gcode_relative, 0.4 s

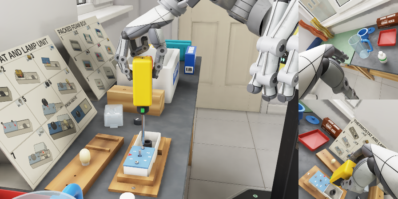R 592 -97 243, -1 0 -100, 79 -61 -1, 36, tips 14 23 134, 25 75 136, 7 76 135, -11 47 60. L 619 270 339, 0 0 -100, -100 0 0, 104, tips 9 10 133, 25 -112 135, 6 -113 135, -11 -113 131. Base. Camera 947 449 443, -52 -76 -38, -82 57 0

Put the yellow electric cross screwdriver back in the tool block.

T1 G91 G1 X-9.9 Y-23.3 Z12.4 A-0.1 B0.0 C-1.0 S21.1
T1 M100 (index) -0.1 0.3 -1.0
T2 G91 G1 X-0.2 Y0.4 Z0.0
